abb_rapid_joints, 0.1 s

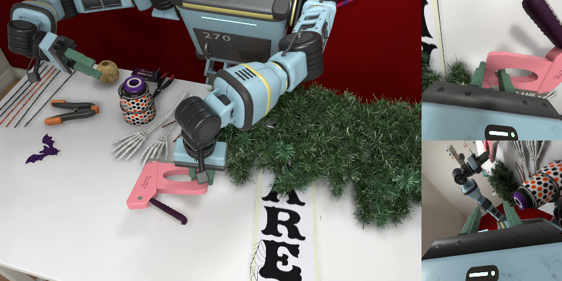R joints 96 75 -53 100 157 -66 39, 493 -282 205, 11 97 -20, -36 -15 -92, 50. L joints 134 0 -107 42 -70 89 46, 658 56 70, 0 2 -100, 13 -99 -2, 29. Torso joints 341. Camera 1084 197 762, -61 -17 -77, -27 96 0
T_ROB_R: MoveAbsJ [95.8,75.4,-53.2,99.5,156.9,-65.9,39.1], vmax, fine, tool0;
T_ROB_R: g_MoveTo 49.9;
T_ROB_L: MoveAbsJ [134.2,0.2,-107.1,41.6,-69.9,89.3,46.4], vmax, fine, tool0;
T_ROB_L: g_MoveTo 28.9;
Set_torso [340.6];

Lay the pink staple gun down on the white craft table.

T_ROB_R: MoveAbsJ [95.8,75.5,-53.2,99.6,157.0,-65.9,39.1], vmax, fine, tool0;
T_ROB_L: MoveAbsJ [132.0,1.7,-108.0,44.5,-70.5,85.4,55.6], vmax, fine, tool0;
T_ROB_L: g_MoveTo 0.0;
